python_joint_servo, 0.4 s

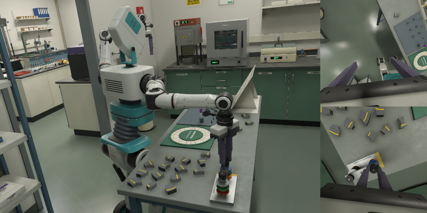R joints 87 140 -87 72 -88 91 -150, -83 -741 933, 0 0 -100, 99 -14 0, 29. L joints 157 24 -137 66 -35 107 -155, 437 243 1277, 0 0 -100, 0 -100 0, 128. Torso joints 345. Base. Camera -918 -1236 1519, 66 67 -32, 69 -72 -10
right.servo_j([1.515, 2.450, -1.524, 1.262, -1.538, 1.593, -2.615])
right.gripper.move(0.029)
left.servo_j([2.733, 0.414, -2.393, 1.158, -0.603, 1.876, -2.698])
left.gripper.move(0.128)
torso.move(0.345)
base.move(0.000, 0.000, 0.000)

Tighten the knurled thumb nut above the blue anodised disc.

right.servo_j([1.522, 2.445, -1.522, 1.255, -1.545, 1.603, -1.696])
right.gripper.move(0.019)
left.servo_j([2.733, 0.415, -2.393, 1.160, -0.603, 1.875, -2.698])
